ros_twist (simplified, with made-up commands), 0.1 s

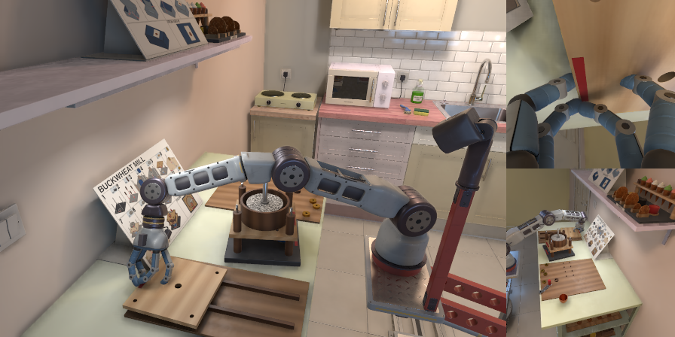R 1017 386 40, -3 47 -88, -100 6 7, 45, tips 18 -22 145, 18 39 146, -18 -9 138, -18 -18 146. Base. Camera 552 1035 746, 22 -88 -43, -97 -25 1

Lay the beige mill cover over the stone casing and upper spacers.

twist: {linear: {x: 0.002, y: -0.001, z: 0.040}, angular: {x: -0.02, y: 0.14, z: 0.00}}
gripper: {position: 0.030}
thumb: {thumb_x: 0.000, thumb_y: 0.000, thumb_z: 0.000}
index: {index_x: 0.000, index_y: 0.000, index_z: 0.000}
middle: {middle_x: 0.000, middle_y: 0.000, middle_z: 0.000}
ring: {ring_x: 0.000, ring_y: 0.000, ring_z: 0.000}
cmd_vel: {linear: {x: 0.000, y: 0.000}, angular: {z: 0.00}}
